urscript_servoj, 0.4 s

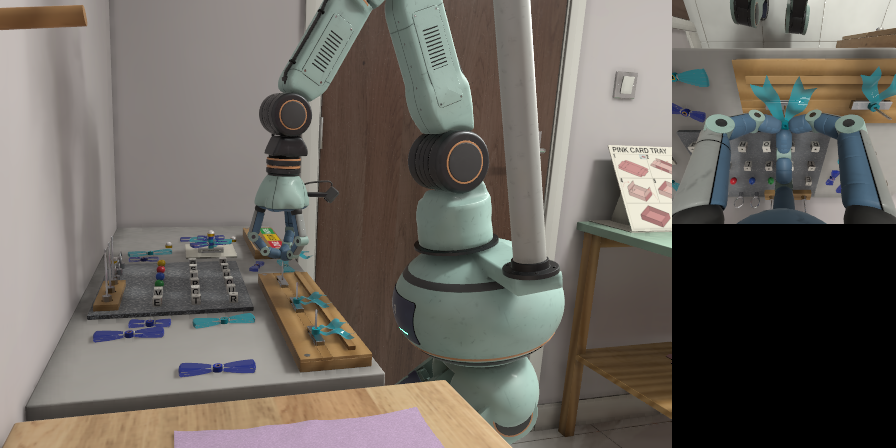R joints -14 3 137 -5 29 -50, 284 73 65, 1 0 -100, 38 92 0, 6, tips 0 -12 134, 12 8 134, -7 4 133. Torso joints 177. Base. Camera 333 1022 314, -15 -97 -19, -99 14 4
servoj([-0.2381, 0.0500, 2.3863, -0.0921, 0.5147, -0.8641])
rq_move(243)
set_thumb([0.000, -0.012, 0.134])
set_index([0.012, 0.008, 0.134])
set_middle([-0.007, 0.004, 0.133])
set_torso([0.177])
set_base([0.000, 0.000, 0.0000])

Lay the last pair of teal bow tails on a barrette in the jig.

servoj([-0.2363, 0.0872, 2.3941, -0.0992, 0.4705, -0.8622])
rq_move(254)
set_thumb([0.000, -0.010, 0.132])
set_index([0.008, 0.005, 0.131])
set_middle([-0.005, 0.003, 0.132])
